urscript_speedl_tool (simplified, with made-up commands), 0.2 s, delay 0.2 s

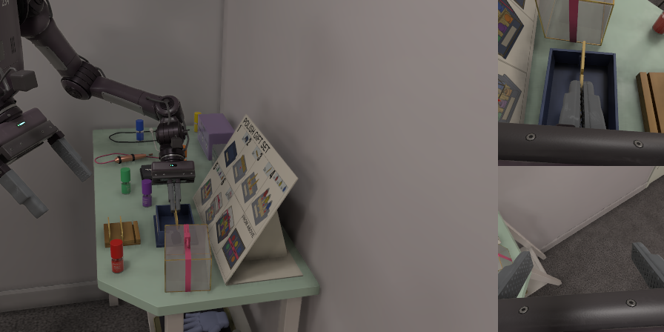R -256 373 693, 66 73 -16, -24 0 -97, 110. L -150 672 1186, 15 68 -72, -98 0 -20, 2. Base. Camera 741, 2 42 91, 100 -6 0

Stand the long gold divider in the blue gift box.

right: speedl(in_tool([0.000, 0.000, 0.000, 0.00, 0.00, 0.00]), a=5)
right: rq_move(0)
left: speedl(in_tool([-0.018, -0.001, 0.018, 0.00, 0.00, 0.00]), a=5)
left: rq_move(255)
set_base([0.000, 0.000, 0.00])
